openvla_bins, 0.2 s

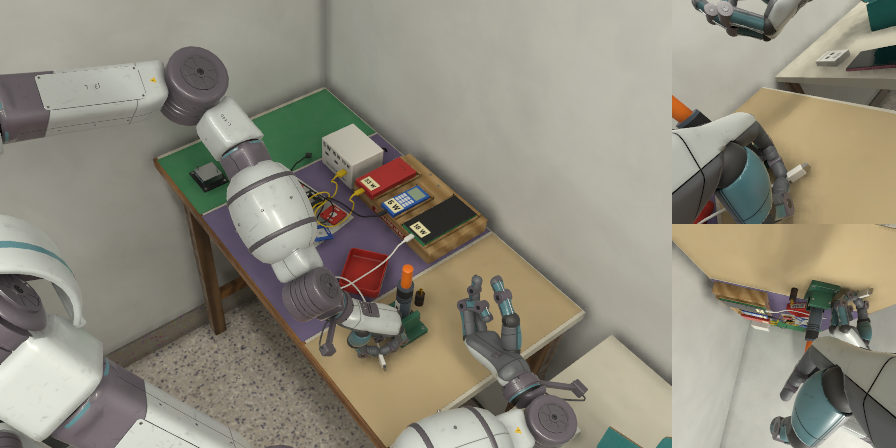R 267 110 1235, -10 -99 -3, -58 4 81, 12, tips 21 35 153, 23 81 155, 9 55 93. L 89 262 1432, 7 66 75, -97 23 -11, 0, tips 24 -48 134, 28 -66 136, 8 -54 89. Base. Camera 1234, 1 -68 -74

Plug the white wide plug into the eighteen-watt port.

128 128 128 128 128 128 27 128 128 128 128 128 128 128 128 128 128 128 128 128 128 128 0 128 128 128 128 128 128 128 128 126 128 128 128
